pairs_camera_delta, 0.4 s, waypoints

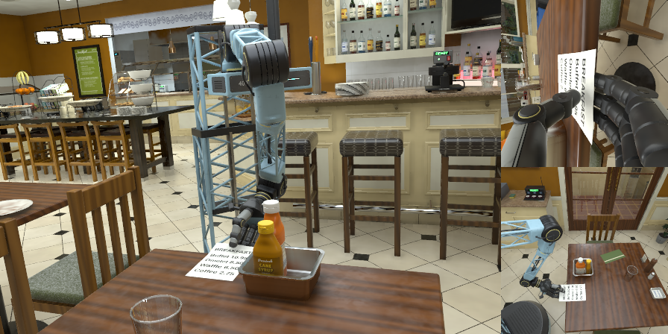R -43 239 1333, -43 66 -62, 24 74 63, 9, tips 0 -18 176, 30 15 178, 0 15 178, -30 15 178. Camera 531, -7 -97 -22

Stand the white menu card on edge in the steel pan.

position x=+0 y=+0 z=+0 grip=-9 thumb thumb_x=+0 thumb_y=+6 thumb_z=+0 index index_x=+0 index_y=-7 index_z=+0 middle middle_x=+0 middle_y=-8 middle_z=+0 ring ring_x=+0 ring_y=-8 ring_z=+0
